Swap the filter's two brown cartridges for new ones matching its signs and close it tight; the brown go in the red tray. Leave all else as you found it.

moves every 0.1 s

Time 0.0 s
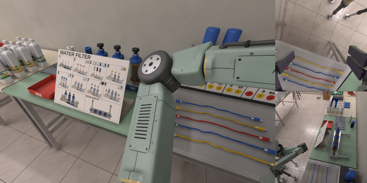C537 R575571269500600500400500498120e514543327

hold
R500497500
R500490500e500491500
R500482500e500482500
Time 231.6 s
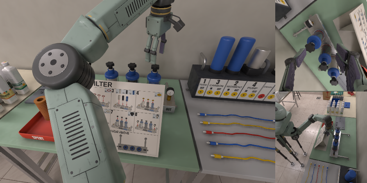C537 R518549378502598517440515421075e460535314

done
